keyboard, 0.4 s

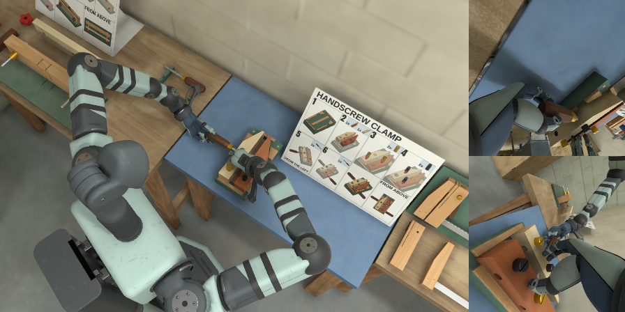R 30 1275 541, 16 93 32, -83 -6 56, 48, tips 13 9 104, 20 69 105, 5 70 105, -8 34 55. L -70 1307 655, 82 -1 -57, 6 -99 10, 23, tips 14 -21 104, 20 -57 105, 5 -57 105, -8 -34 53. Base. Camera 2215, 0 91 41, 100 0 0

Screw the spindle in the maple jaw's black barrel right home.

R> z2 L> d1 i39 l27 x16 thumb -1 -1 0 index 0 2 0 middle 0 2 0 ring 0 0 -1
